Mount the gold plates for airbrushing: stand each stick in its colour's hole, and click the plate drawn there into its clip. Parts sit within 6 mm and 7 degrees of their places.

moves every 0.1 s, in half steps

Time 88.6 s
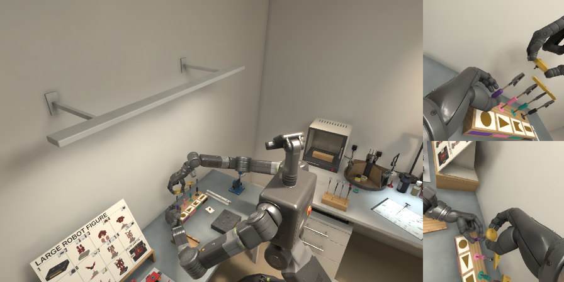C529 R450747545501600500402501479028t515525624i524568625m507569625r490542559l478541554e548716570 L448779544530516594595503469020t515471625i523435625m506435626r490459560l478460554e484743426

R493516503 Lr500501505l501502503
Rt500504500m500498500 Lr500501503l500500502
Rl501499501 Lr500500502
R502498500t500505499r500500501 Lr500500502l500500501
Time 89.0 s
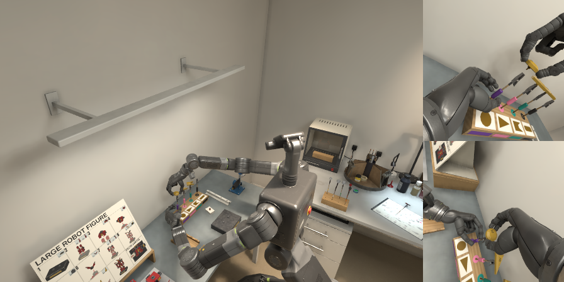C529 R449750546500600500402500479029t515525625i524568625m507569626r490542559l478541554e547717569 L448779545530516594595503469023t515472625i523434625m506434626r490460565l479461558e484743426

Ri500498500m500498499 Ll500500502
hold
Ll500499501
hold
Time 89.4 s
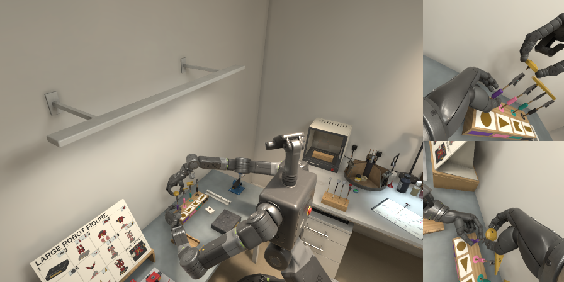C529 R449750546500600500402500479028t515525624i524568625m507569625r490541560l479540554e547717568 L448779544530516594595503469023t515472625i523434626m506434626r490460566l478461560e484743426

hold
R506498501 L504496503
hold
R506498503
L504498501
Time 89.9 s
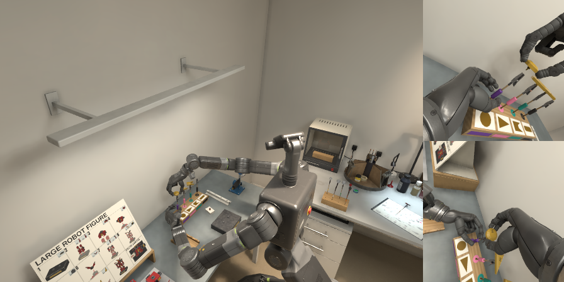C529 R449750546500600500402500479028t515525624i524568625m507569625r490541560l479540554e548717569 L448778545530516594595503469023t515472625i523434625m506434626r490460566l478461560e484743426

hold
hold
R506500503
R507502505
R507506505
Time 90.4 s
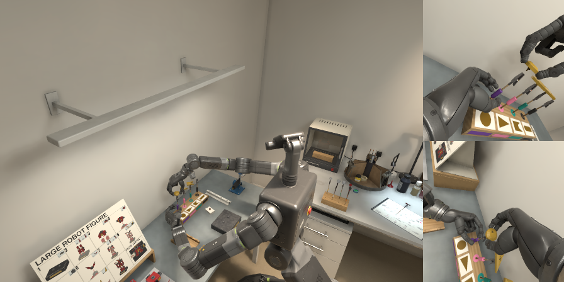C529 R450750546500600500402500479028t515525624i524568625m507569625r490541560l479540554e548717569 L448779545530516594595503469023t515472625i523434626m506434626r490460566l478461560e484743426

R504506503
R502508500
R502508500
R504508501
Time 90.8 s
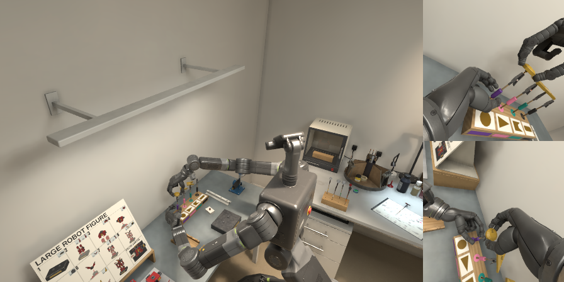C529 R450752547500600500402500479028t515525624i524568625m507569625r490541560l479540554e548718569 L448779545530516594595503469023t515472625i523434625m506434626r490460566l478461560e484743426

R504506501
R504504501
hold
hold
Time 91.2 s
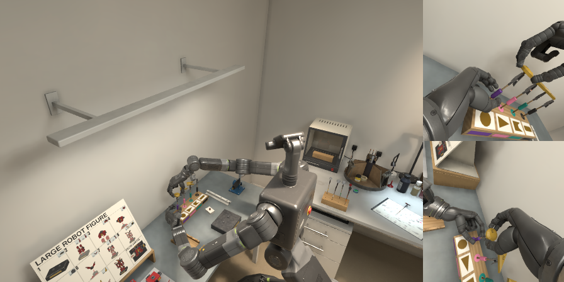C529 R450753547500600500402500479028t515525624i524568625m507569625r490541560l479540554e549719569 L448779545530516594595503469023t515472625i523434626m506434626r490460566l478461560e484743426

Rt500503500m500499500
Rt500501500i500499500
Rt500499500i500501500m500501500
Rt500499500i500502500m500502500
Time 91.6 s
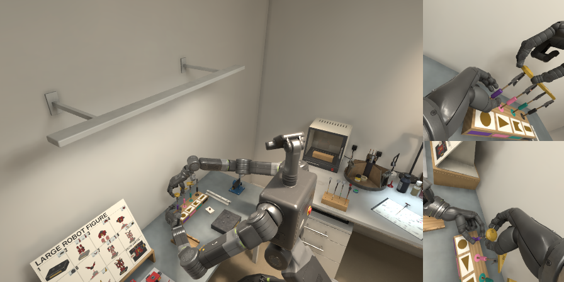C529 R450753547500600500402500479030t515524625i524568625m507570625r490541560l479540554e549719569 L448779545530516594595503469023t515472625i523434626m506434626r490460566l478461560e484743426

Rt500498500i500503500m500502500
Rt500498500m500503500
Rt500498500i500502500m500501500r500500501l500500501
Rr500500502l500499502
Rl501499503
R502488500r500500502l501499503
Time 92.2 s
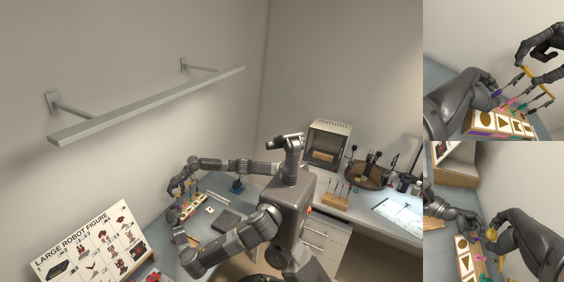C529 R450754547500600500402500479035t515522625i524572625m507572625r490541562l478539556e549719569 L448779545530516594595503469023t515472625i523434626m506434626r490460566l478461560e484743426

R502478500r500500502
R502472500r500500502l500500502
R504472501t500504500i500497500m500497500r500499503
R502480500t500509500i500492500m500492500
